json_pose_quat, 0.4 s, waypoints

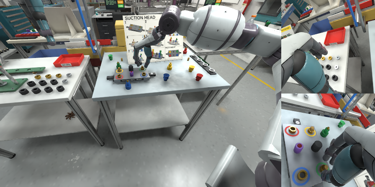R 670 -408 69, 0 0 -100, 95 30 0, 23, tips 21 36 153, 33 80 155, 9 80 154. L 768 -45 265, 0 0 -100, -100 0 0, 119, tips 22 14 152, 30 -130 154, 6 -130 154. Base. Camera 240 -51 377, 55 -44 -71, -62 -78 0
{"right": {"position": [0.670, -0.408, 0.069], "rotation": [0.000, -0.590, -0.807, -0.002], "gripper": 0.023, "thumb": [0.021, 0.036, 0.153], "index": [0.033, 0.080, 0.155], "middle": [0.009, 0.080, 0.154]}, "left": {"position": [0.768, -0.045, 0.265], "rotation": [0.000, 0.707, -0.707, 0.000], "gripper": 0.119, "thumb": [0.022, 0.014, 0.152], "index": [0.030, -0.130, 0.154], "middle": [0.006, -0.130, 0.154]}, "base": [0.000, 0.000, 0.000]}

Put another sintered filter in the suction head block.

{"right": {"position": [0.729, -0.394, 0.091], "rotation": [0.000, -0.630, -0.777, 0.001], "gripper": 0.024, "thumb": [0.022, 0.036, 0.153]}}
